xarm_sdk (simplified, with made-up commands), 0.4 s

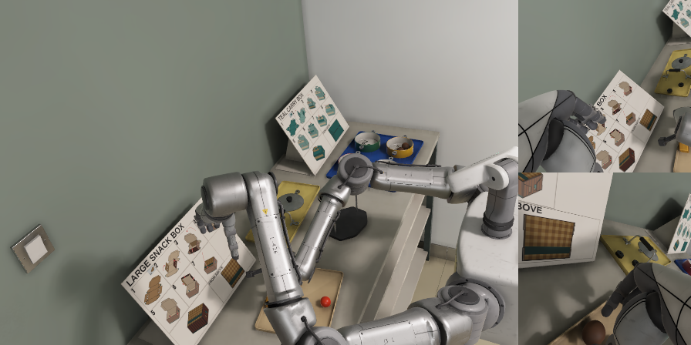R 645 119 842, 0 0 -100, 57 -82 0, 23, tips 14 23 134, 16 78 135, 7 47 80, -10 44 71. L 603 351 1251, 0 -1 -100, -87 50 0, 104, tips 9 10 133, 25 -112 135, 6 -113 135, -11 -113 131. Base. Camera 36 987 1995, 47 -68 -56, -87 -47 -15
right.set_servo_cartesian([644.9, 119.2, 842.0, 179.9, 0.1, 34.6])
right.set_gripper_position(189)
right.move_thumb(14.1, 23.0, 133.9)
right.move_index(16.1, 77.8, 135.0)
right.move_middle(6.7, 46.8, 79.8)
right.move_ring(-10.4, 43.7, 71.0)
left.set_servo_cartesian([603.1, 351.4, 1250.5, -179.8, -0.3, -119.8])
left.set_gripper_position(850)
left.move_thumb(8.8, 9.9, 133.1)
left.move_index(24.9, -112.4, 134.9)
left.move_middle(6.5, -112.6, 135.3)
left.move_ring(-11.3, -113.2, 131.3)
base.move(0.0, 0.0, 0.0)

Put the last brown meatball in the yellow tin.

right.set_servo_cartesian([644.2, 119.1, 827.8, 179.9, 0.0, 34.6])
right.set_gripper_position(107)
right.move_thumb(13.9, 27.3, 134.0)
right.move_index(16.2, 70.5, 135.2)
right.move_middle(6.7, 46.8, 79.9)
right.move_ring(-10.4, 43.5, 70.6)
left.set_servo_cartesian([603.0, 351.2, 1250.7, -179.8, -0.3, -119.8])
